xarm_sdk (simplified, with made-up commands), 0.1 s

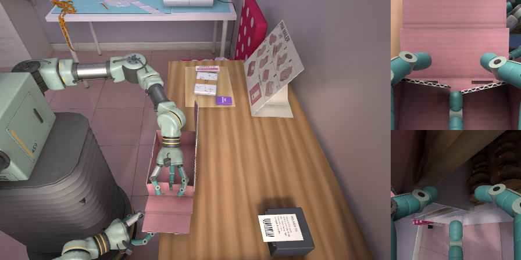R 449 -208 752, 78 54 -31, -26 -18 -95, 49, tips 0 -32 146, 29 16 146, -29 16 146. L 526 -140 828, -6 -68 -73, -90 -28 34, 60, tips 0 40 146, 35 -20 146, -30 -17 146. Base. Camera 581 -545 1586, 5 66 -75, 100 -6 1
right.set_servo_cartesian([449.4, -208.4, 752.4, -108.3, 0.2, -55.7])
right.set_gripper_position(294)
right.move_thumb(0.0, -31.7, 146.1)
right.move_index(28.6, 16.4, 146.4)
right.move_middle(-28.6, 16.4, 146.4)
left.set_servo_cartesian([526.5, -140.4, 827.8, 155.2, -36.5, -57.5])
left.set_gripper_position(360)
left.move_thumb(0.0, 40.0, 146.4)
left.move_index(34.7, -19.8, 146.3)
left.move_middle(-29.8, -16.9, 146.3)
base.move(0.0, 0.0, 0.0)

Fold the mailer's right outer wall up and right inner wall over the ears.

right.set_servo_cartesian([450.5, -205.2, 784.4, -111.3, 0.1, -55.7])
right.set_gripper_position(300)
right.move_thumb(0.0, -33.7, 147.0)
right.move_index(29.1, 16.6, 146.5)
right.move_middle(-28.7, 16.3, 146.4)
left.set_servo_cartesian([525.2, -141.3, 822.5, 154.3, -36.7, -57.2])
left.set_gripper_position(415)
left.move_thumb(0.0, 39.3, 146.4)
left.move_index(34.7, -19.8, 147.3)
left.move_middle(-42.8, -24.9, 149.3)
